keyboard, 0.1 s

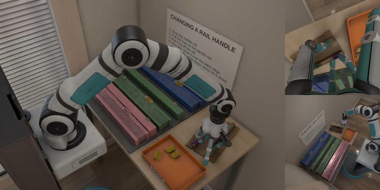R 260 897 658, -4 100 3, -79 -5 60, 40, tips 0 -33 147, 113 -36 130, 15 21 147, -15 21 147, -113 -37 129. Base. Camera 942, -2 68 73, 100 3 0

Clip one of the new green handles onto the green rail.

> d6 f2 e1 x5 thumb 0 -1 -1 middle -1 -2 -1 ring 1 -2 -1
